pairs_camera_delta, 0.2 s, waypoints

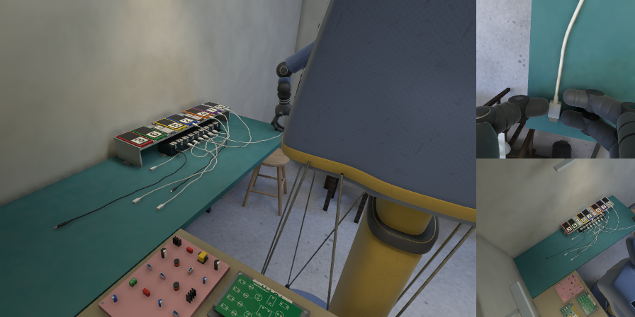R 282 -169 1594, 10 84 53, -88 -17 44, 15, tips 0 -20 159, 15 19 159, -15 18 160. Base. Camera 629, 5 -87 -49

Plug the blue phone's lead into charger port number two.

position x=+1 y=+1 z=+0 rotation rx=+0.0 ry=-0.1 rz=-0.3 grip=-7 thumb thumb_x=+0 thumb_y=+4 thumb_z=+0 index index_x=+0 index_y=-4 index_z=+1 middle middle_x=+0 middle_y=-5 middle_z=+0 | base forward=+0 left=+0 turn_left=+0.0
